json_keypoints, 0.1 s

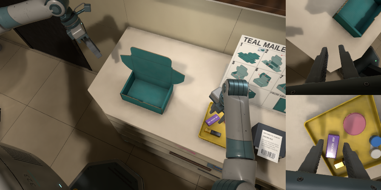R 694 -304 52, 0 0 -100, -35 -94 0, 46. L 579 279 218, 8 -34 -94, -46 -85 27, 26. Base. Camera 282 -291 934, 31 33 -89, 61 -79 -9
{"right": {"points": [693.5, -303.8, 171.6, 705.3, -273.1, 51.5, 682.1, -335.1, 51.7]}, "left": {"points": [569.6, 319.6, 330.5, 568.1, 259.6, 224.0, 589.1, 298.9, 211.6]}, "base": [0.0, 0.0, 0.000]}

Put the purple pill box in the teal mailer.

{"right": {"points": [694.7, -303.8, 152.0, 706.7, -273.2, 31.9, 683.5, -335.2, 32.1]}, "left": {"points": [569.6, 319.6, 330.4, 568.1, 259.6, 223.9, 589.1, 298.8, 211.6]}, "base": [0.0, -0.1, 0.000]}
